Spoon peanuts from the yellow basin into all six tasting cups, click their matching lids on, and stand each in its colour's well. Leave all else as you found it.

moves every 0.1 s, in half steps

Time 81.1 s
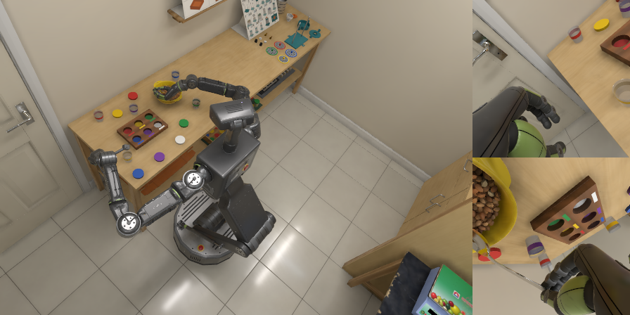C556 R441847574405508529484569429000t515541624i521551626m504553625r487549622l472550609e564834574 L397845446500600500571500429026t515474625i524433626m506433626r490460566l479461560e445811359

R503546506500500500500
R503544506508500499500
R506538513517500496500
R509532521523500493500
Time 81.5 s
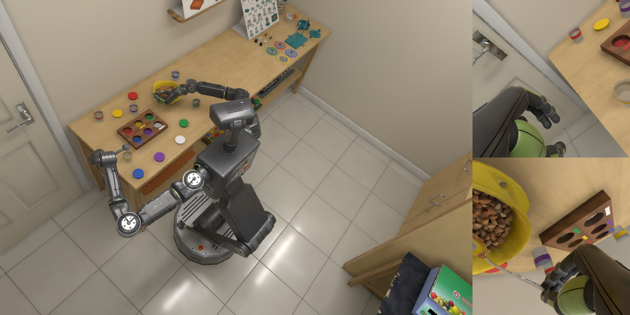C556 R442858576405507529485572432000t514541624i521551625m504553625r487551622l472550609e565838573 L397845446500600500571500429026t515474625i524433626m506433626r490460566l479461560e445811359

R509526523525500491500
R508528519525502491500
R506528513527502492500
R505528505527500492500
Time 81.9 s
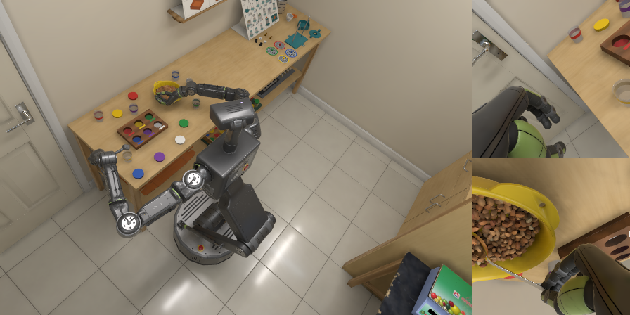C556 R443865580405507531489584447000t514541624i521551625m504553625r487550622l472550609e565837573 L397845446500600500571500429026t515474625i524433626m506433626r490460566l479461560e445811359

R504522503530500490500
R502516502532500490500
R501510496533502492500
R499504490535504497500
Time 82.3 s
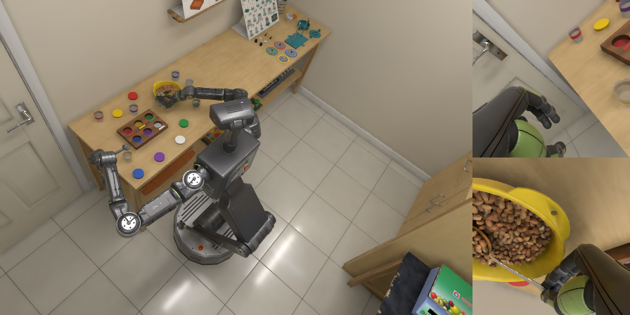C556 R443869580406506533495595469000t515541624i521552626m504553625r487549621l472550609e563838573 L397845446500600500571500429026t515474625i524433626m506433626r490460566l479461560e445811360

R498496488529508508500
R495488489523510521500
R497482492517510524500
R499478492510508519500
